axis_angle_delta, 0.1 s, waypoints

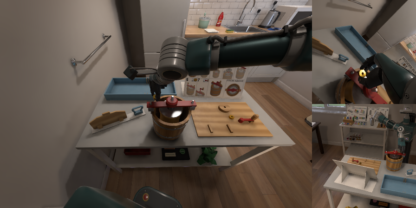R 440 138 241, 0 0 -100, 82 57 0, 20, tips 15 28 124, 24 63 126, 6 63 125, -10 42 56, -22 42 51. Base. Camera 128 26 541, 64 23 -73, 34 -94 0

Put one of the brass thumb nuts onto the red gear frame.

position: -0.6 0.4 0.0; gripper: 0.6; thumb: 0.1 1.4 -0.4; index: -0.1 -0.8 -0.2; middle: 0.0 -0.8 -0.3; ring: 0.1 0.0 0.0; little: 0.0 0.0 0.0
base: 0.0 0.0 0.0
